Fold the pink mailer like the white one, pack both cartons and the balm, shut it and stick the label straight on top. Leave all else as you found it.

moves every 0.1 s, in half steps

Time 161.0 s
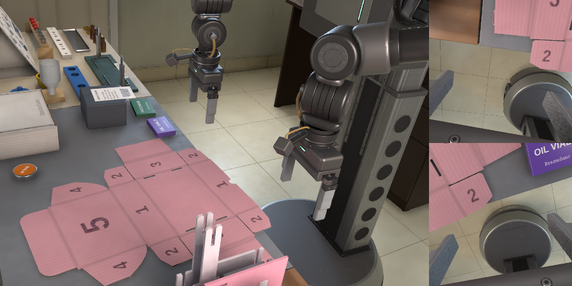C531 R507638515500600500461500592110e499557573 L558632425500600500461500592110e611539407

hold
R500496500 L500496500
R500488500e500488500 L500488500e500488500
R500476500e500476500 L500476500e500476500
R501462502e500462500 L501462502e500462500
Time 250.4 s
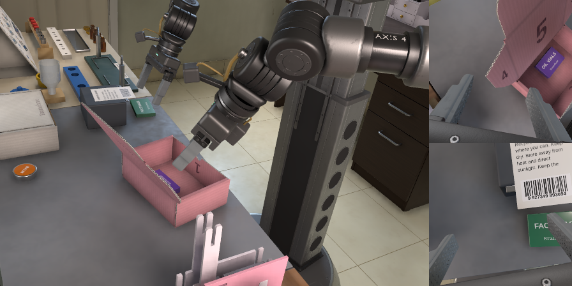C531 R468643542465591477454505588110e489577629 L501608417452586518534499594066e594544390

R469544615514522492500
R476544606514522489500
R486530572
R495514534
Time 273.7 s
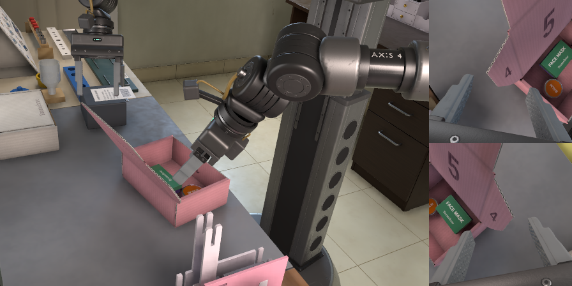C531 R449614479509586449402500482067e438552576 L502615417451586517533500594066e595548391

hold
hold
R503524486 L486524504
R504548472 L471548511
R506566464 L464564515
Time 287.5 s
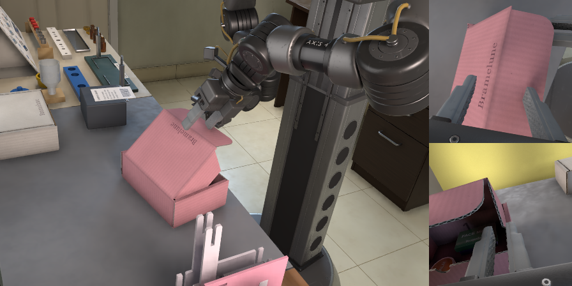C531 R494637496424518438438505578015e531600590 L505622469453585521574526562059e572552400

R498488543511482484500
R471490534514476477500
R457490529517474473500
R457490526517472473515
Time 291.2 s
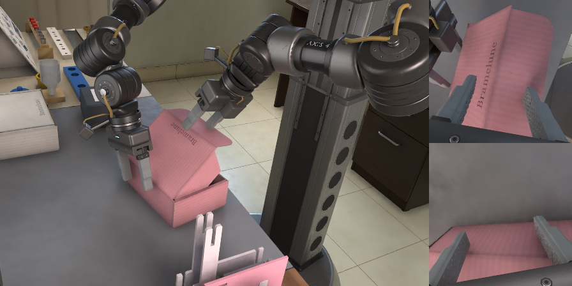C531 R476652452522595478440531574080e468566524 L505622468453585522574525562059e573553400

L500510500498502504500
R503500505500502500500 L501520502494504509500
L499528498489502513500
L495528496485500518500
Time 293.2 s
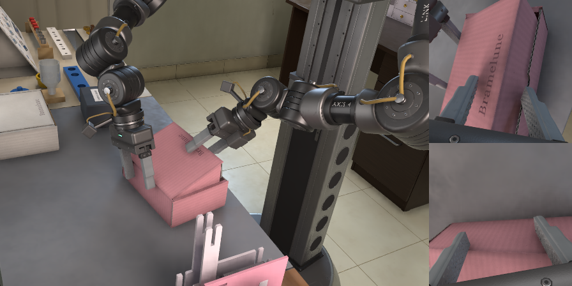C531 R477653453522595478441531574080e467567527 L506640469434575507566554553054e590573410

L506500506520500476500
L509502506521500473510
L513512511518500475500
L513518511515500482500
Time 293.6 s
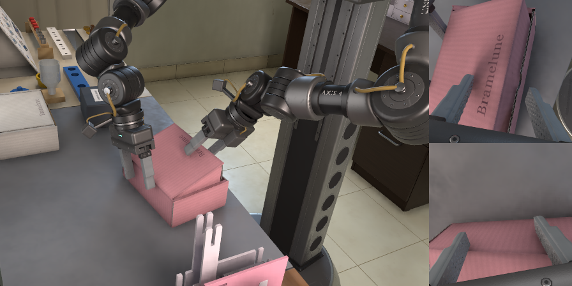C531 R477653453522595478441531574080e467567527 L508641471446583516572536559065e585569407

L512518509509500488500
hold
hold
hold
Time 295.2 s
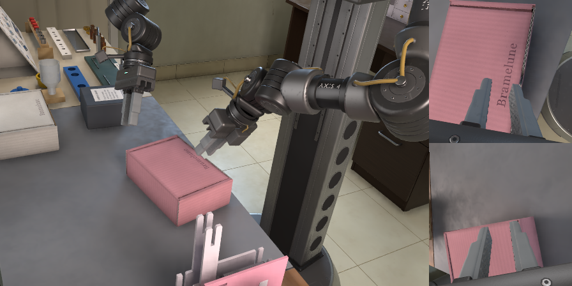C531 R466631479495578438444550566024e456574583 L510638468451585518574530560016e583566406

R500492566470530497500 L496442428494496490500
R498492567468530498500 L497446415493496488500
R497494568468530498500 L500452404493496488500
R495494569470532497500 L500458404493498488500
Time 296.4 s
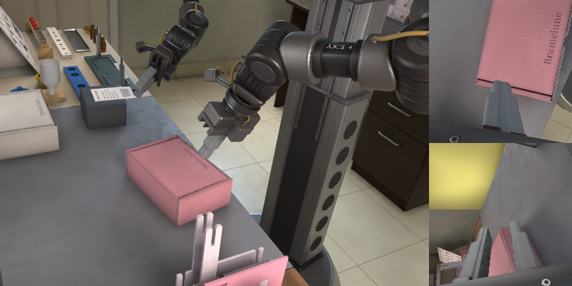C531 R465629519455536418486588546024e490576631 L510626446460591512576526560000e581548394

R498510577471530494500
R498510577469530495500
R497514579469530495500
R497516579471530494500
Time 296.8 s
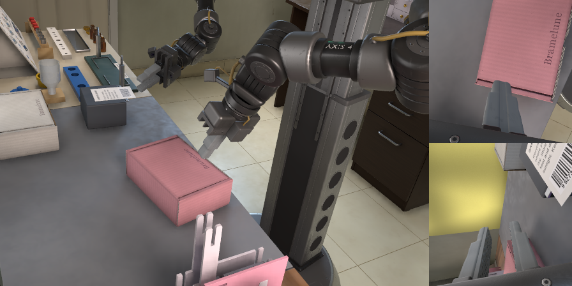C531 R464631532442523422496595531024e502577635 L509626446460591512576526560000e581548394

R499518578472530496500
R498520581471530494500
R497522584471530494500
R497528584473530493500
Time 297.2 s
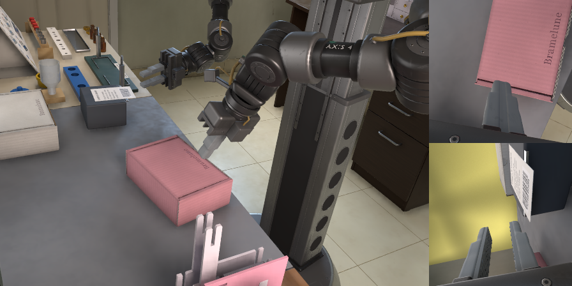C531 R464635548428511431504599513024e515579636 L509626446460591512576526560000e581548394

R496546559481522495500
R494564529489514497500
R493550507
R496526500
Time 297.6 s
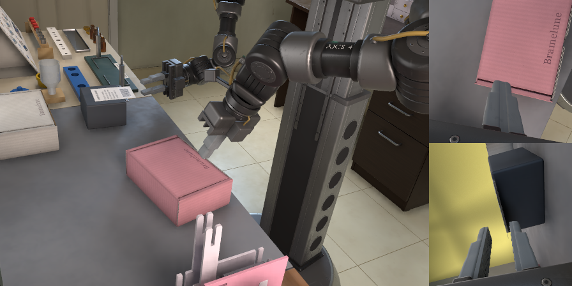C531 R463645556422507438506600503024e524584629 L510626446460591512576526560000e581548394

Re492504495
hold
hold
hold
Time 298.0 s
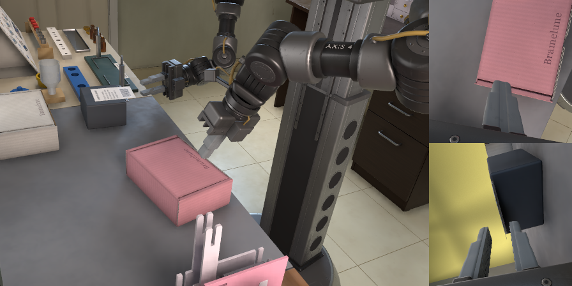C531 R463645556421507439507600503024e524585628 L509626446460591512576526560000e581548394

R483500487500500500500
R468500475
R457500468
R461502470
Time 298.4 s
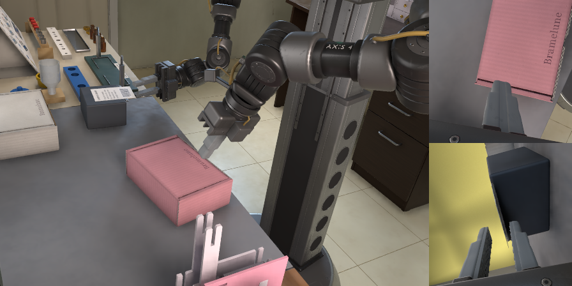C531 R457645551421507439506600502024e521586626 L509626446460591512576526560000e581548394

R474502481
R488500491
hold
R500500500500500500476
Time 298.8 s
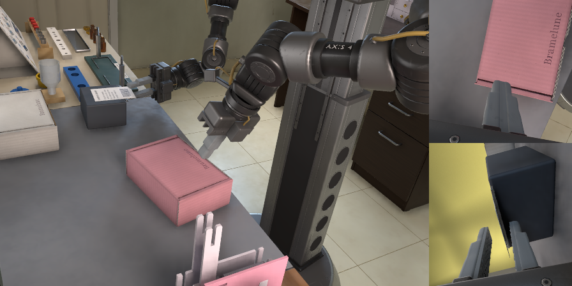C531 R455645550421507439506600503024e519587624 L510626446460591512576526560000e581548394

hold
hold
hold
hold
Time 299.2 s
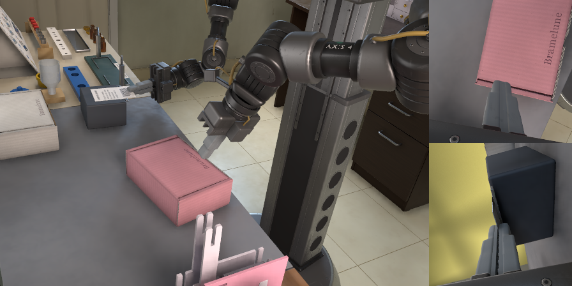C531 R455645550421507439506600503000e519587624 L509626446460591512576526560000e581548394

hold
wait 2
R509484504
R518466506
R528440511
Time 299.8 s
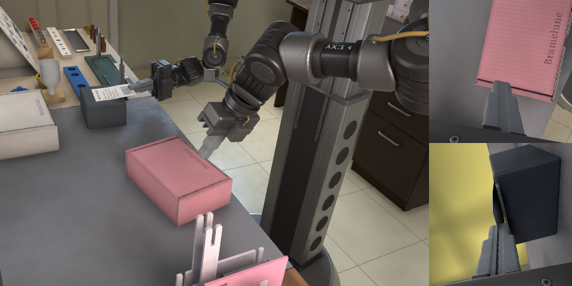C531 R456643550421507439507600503000e519586627 L509626446460591512576526560000e581548394

R527424509
R528434492500498500500e489470540
R532460469500494500500
R538482439502492499500
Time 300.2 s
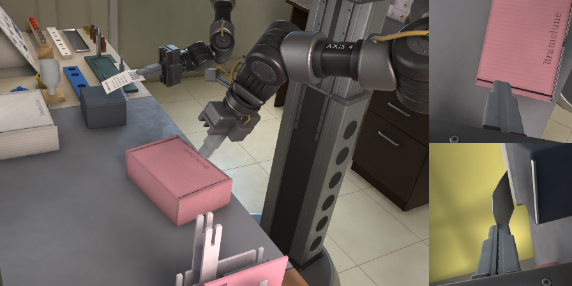C531 R461632550422507438507600503000e518580634 L510626446460591512576526560000e581548394

R544490419501490497500
R553494402501490497500
R556496396501490497500
R557496390502490496500e517538443
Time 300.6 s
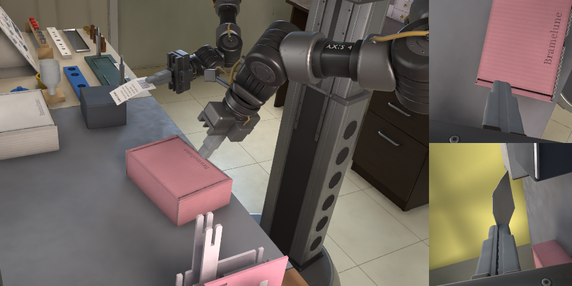C531 R470630534426509434508600504000e521585627 L509626446460591512576526560000e581548394

R556496388502490496500e514536438
R555498391502490496500
R555500394501490497500
R556500396502490496500
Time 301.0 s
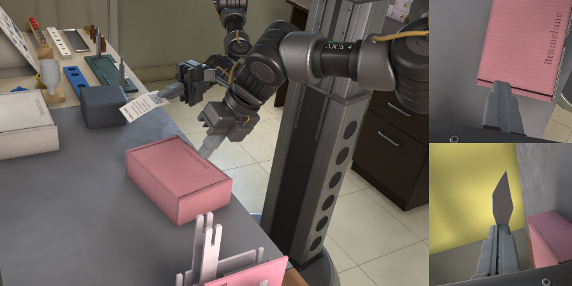C531 R482629511431512429510599506000e525592615 L509626446460591512576526560000e581548394

R558500392502488496500
R558502392502488496500e520528422
R559504389501488497500e522526416 L497502502
R556502396502490496500e522520416 L477508509496498498500
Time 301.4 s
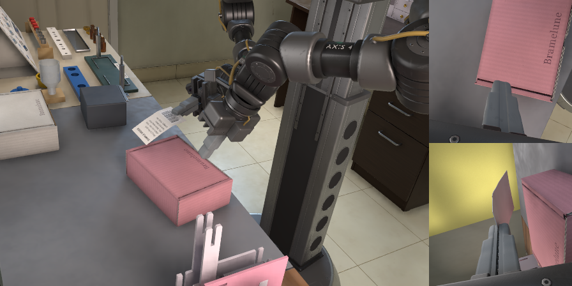C531 R493630490436514424512599508000e530597600 L509626446460591512576526560000e581548394

R553502402502490496500e522514421 L457514517492496495500
R547504415502490496500e518510433 L445520524489496493500
R538510432501490497500e512508443 L444524527488496491500
R524532462e508504460 L448526527489496490500
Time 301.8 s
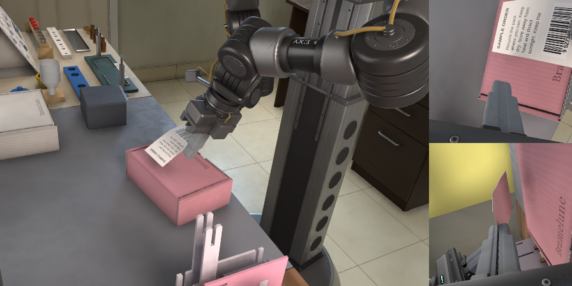C531 R502631473441516421513599510000e534600586 L500629450463593505575526560000e567550401

R512554485e507502473 L453528526490496492500
R508558502e506502482 L461534528492496495500
R509546506 L466540533496498498500
R507532507502500499500 L470546532
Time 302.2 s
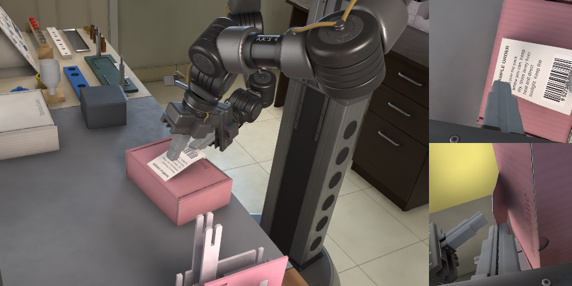C531 R504640471442516420513599510000e535600582 L492636455467594500575526561000e555553410

R505524504 L476546529
L486532520
R501504502 L495514510
hold
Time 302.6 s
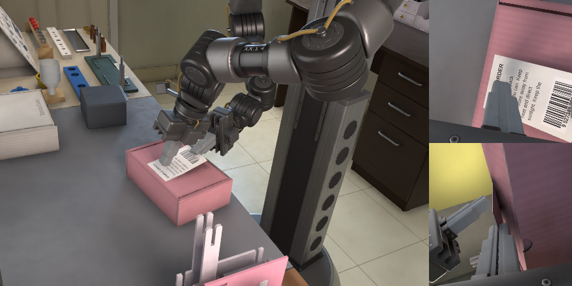C531 R505643472442517420514598511000e536600581 L489642459467595500575526561000e553557416

hold
hold
hold
L500512500
L500520500e499504505
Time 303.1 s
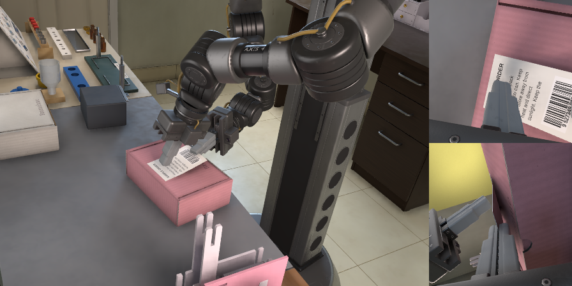C531 R505643472442517420514598511000e536600581 L489643459467594500575526561000e553557416

L502522499
L499514498
L500508500
R500500500500500500512
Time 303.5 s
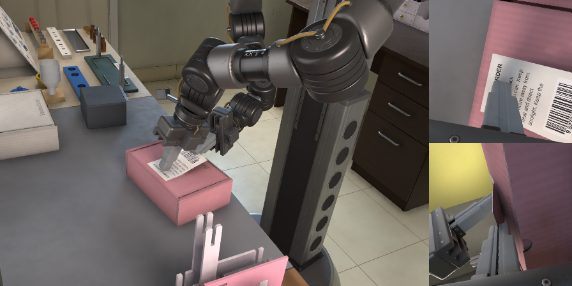C531 R505643472442517420514598511000e536600581 L489646459467594500575526561000e553558416

R500496500
R505490504
R531484523
R554480549 L500502500
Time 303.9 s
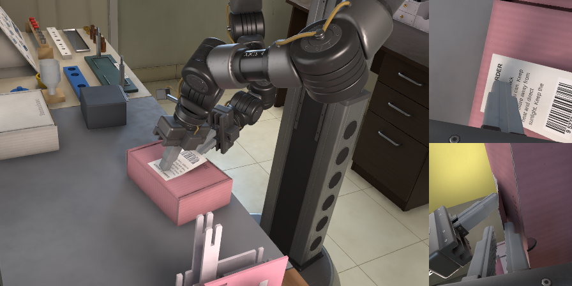C531 R506642473442517420514598511012e537600583 L489646460467595500575526561000e553558416

R532474572 L499494498
R484468580 L504488502
R451464584e451488593 L528488523
R446464584e448482591 L549494542
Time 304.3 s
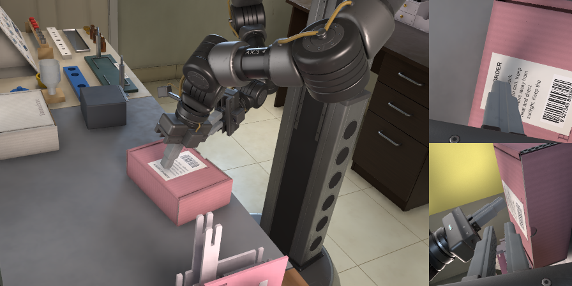C531 R507636488443517420514598511012e536597599 L490644461467594500575526561000e553558416

R448464583e448478588 L546508537
R451464584e452470586 L522516517
R451464584 L505518501
R449466578
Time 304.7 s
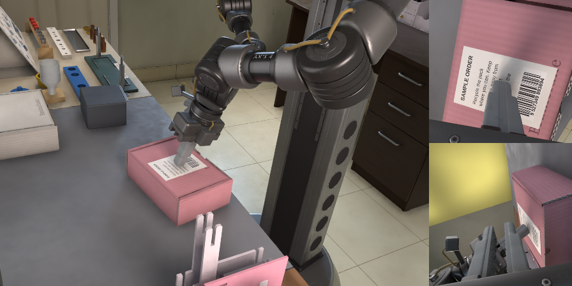C531 R497629504443517420514598511012e526592615 L497646466467594500575526561000e556561417

R464478552 L497494499
L502486503
R499498503 L528486523
L553494540
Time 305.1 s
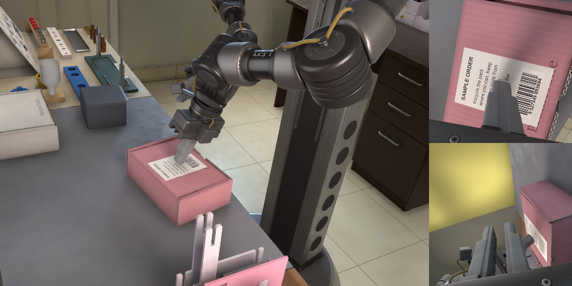C531 R492626511443517420514598511012e522589622 L498644467467594500575526561000e556561416

L548508536
L520518518
L502518503
hold
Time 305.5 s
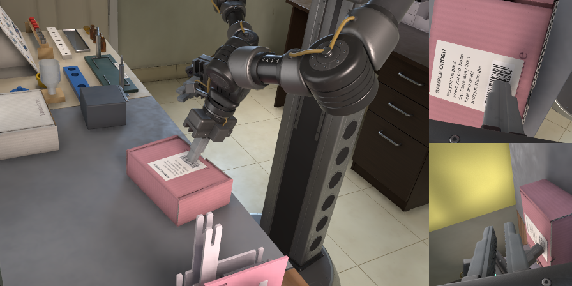C531 R493626511442517420514598511012e522589622 L504647471467594500575526561000e558564418

hold
hold
hold
R500500500500500500540 L502474499500500500540e490484492
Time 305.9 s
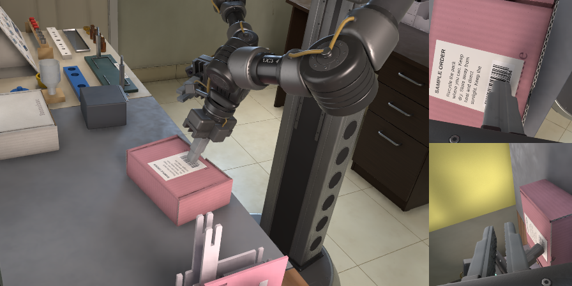C531 R493626511442517420514598511012e522589622 L504646471467594500575526561000e558564418

R499500498500500500540 L504446495501500502540
R500500500500500500540 L515432482505502504540
R500500500500500500530 L530442465510504505540
L544448450511504507540
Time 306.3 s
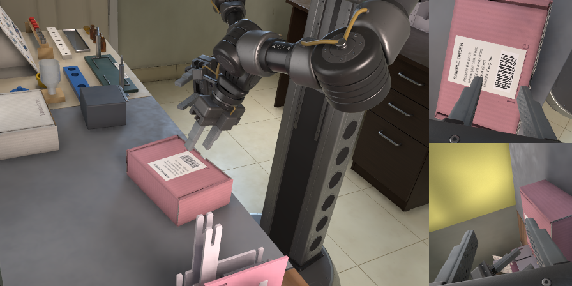C531 R492626511442517420514598511061e522589622 L507635467465593504575526561051e561559411

L551452441512504509527
L557456432512504509500
L562460425512504509500
L570464419512504509500e645456435
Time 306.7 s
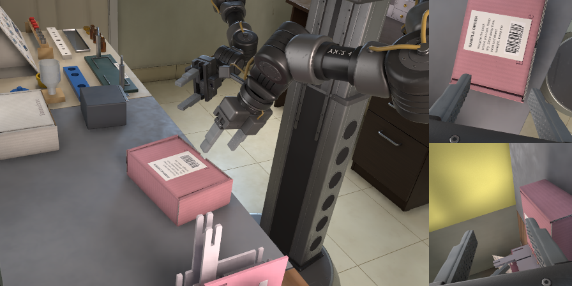C531 R493626511442517420514598511061e522589622 L519627454459591512575525561071e581553397

L569470421512504509500
L548480445
L522492475
hold
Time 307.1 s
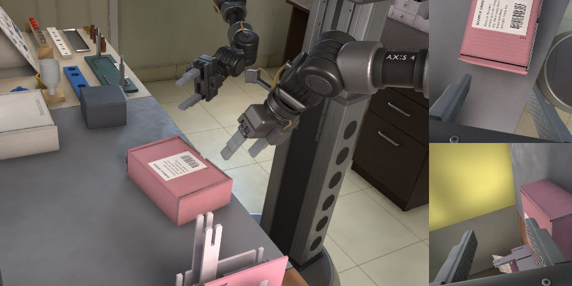C531 R493626510442517420513598511061e522589622 L527623445457588517575525561071e601546390

hold
hold
hold
hold
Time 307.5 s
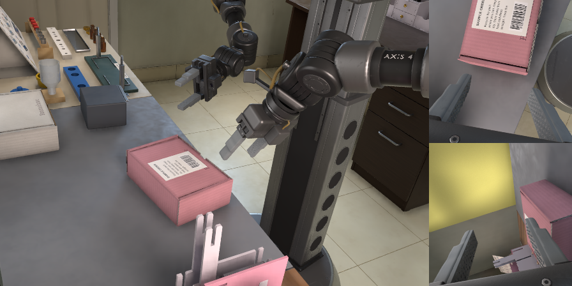C531 R493626511442517420514598511061e522589622 L527623445457589517575525561071e601547390

R503500498 L502500499
hold
L500500500
hold
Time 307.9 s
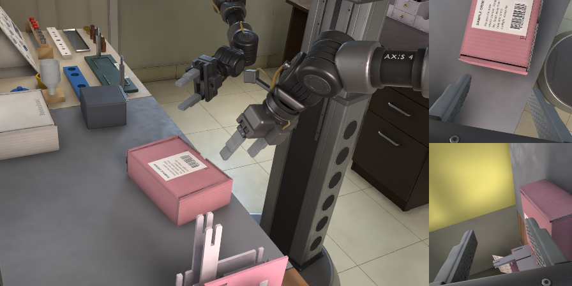C531 R493626510442517420514598511061e522589622 L527623445457589517575525561071e601547390

hold
hold
hold
hold
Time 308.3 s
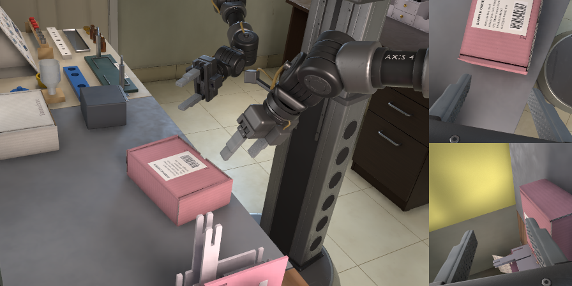C531 R493626510442517420514598511061e522589622 L527623445457589517575525561071e601547390

hold
hold
hold
hold
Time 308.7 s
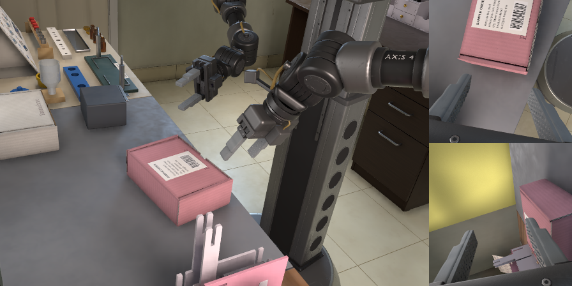C531 R493626510442517420514598511061e522589622 L527623445457589517575525561071e601547390

done
